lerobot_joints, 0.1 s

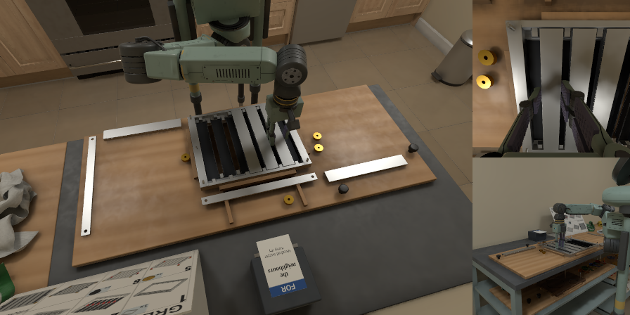R joints 58 111 -71 124 -62 93 71, 577 67 932, 0 0 -100, 0 -100 0, 33. Torso joints 583. Base. Camera 1026 -164 1556, -54 12 -84, 24 97 -1
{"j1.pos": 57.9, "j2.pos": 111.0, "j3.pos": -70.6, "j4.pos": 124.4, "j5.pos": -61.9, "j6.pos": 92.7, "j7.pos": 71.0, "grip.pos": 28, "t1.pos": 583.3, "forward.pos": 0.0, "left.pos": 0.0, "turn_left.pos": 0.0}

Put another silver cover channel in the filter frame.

{"j1.pos": 58.0, "j2.pos": 111.1, "j3.pos": -70.5, "j4.pos": 124.6, "j5.pos": -61.8, "j6.pos": 92.7, "j7.pos": 71.2, "grip.pos": 36, "t1.pos": 583.2, "forward.pos": -0.1, "left.pos": 0.0, "turn_left.pos": 0.0}
